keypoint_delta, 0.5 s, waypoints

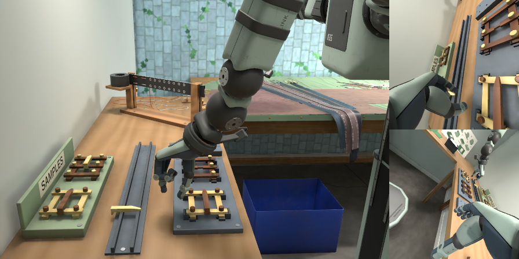R 144 331 1063, 1 100 0, -38 1 -92, 81, tips 13 -10 103, 18 89 104, 3 90 105, -11 90 102. L -42 342 602, -12 98 -16, 84 2 -54, 15, tips 13 -20 104, 13 -59 106, 6 -37 62, -8 -34 55. Base. Camera 399, 0 34 94, 100 -1 0

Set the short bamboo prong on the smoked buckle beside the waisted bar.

R500500500 L451500483465500507498500534t500500500i500500500m500500499r500500500 B500500500
